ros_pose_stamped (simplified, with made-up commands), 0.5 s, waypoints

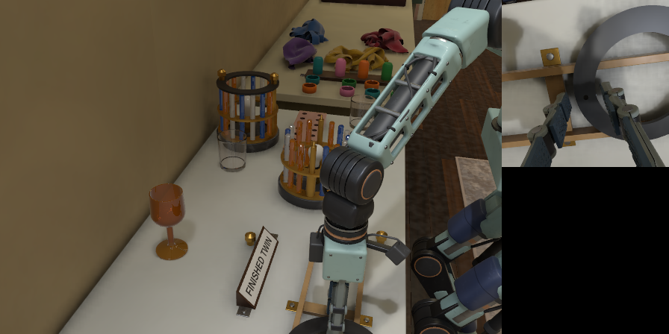R 387 524 39, -1 0 -100, -14 99 0, 43. Base. Camera 371 1114 669, 23 -83 -51, -96 -27 0
pose: {position: {x: 0.3870, y: 0.5241, z: 0.0389}, orientation: {x: 0.070, y: -0.998, z: 0.002, w: 0.003}}
gripper: {position: 0.0425}
base: {forward: 0.0000, left: 0.0000, turn_left: 0.000}

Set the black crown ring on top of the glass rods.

pose: {position: {x: 0.3875, y: 0.5246, z: 0.0310}, orientation: {x: 0.070, y: -0.998, z: 0.002, w: -0.003}}
gripper: {position: 0.0025}
